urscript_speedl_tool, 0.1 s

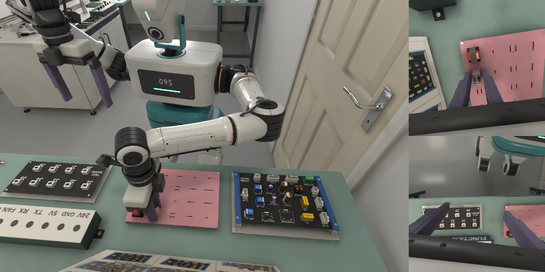R -345 342 524, 0 100 0, 97 0 -25, 128. L -145 553 285, 0 100 0, 8 0 100, 27. Base. Camera 583, -1 69 73, 100 1 0

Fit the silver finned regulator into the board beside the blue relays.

speedl(in_tool([0.000, 0.000, 0.000, 0.00, 0.00, 0.00]), a=5) # right
rq_move(0) # right
speedl(in_tool([0.000, 0.000, 0.000, 0.00, 0.00, 0.00]), a=5) # left
rq_move(238) # left
set_base([0.000, 0.000, 0.00])
